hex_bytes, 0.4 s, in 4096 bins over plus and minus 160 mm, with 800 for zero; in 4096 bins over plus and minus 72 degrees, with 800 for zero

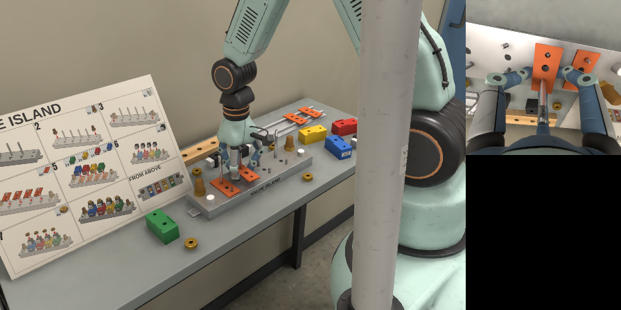R 0 541 779, 2 100 0, -95 2 -32, 36, tips 0 -27 147, 22 13 147, -23 12 147. Base. Camera 586, -2 54 84, 100 3 0

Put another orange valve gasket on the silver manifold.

8008008007FE809800B318007EF80382180D8027E281E7F8800800800
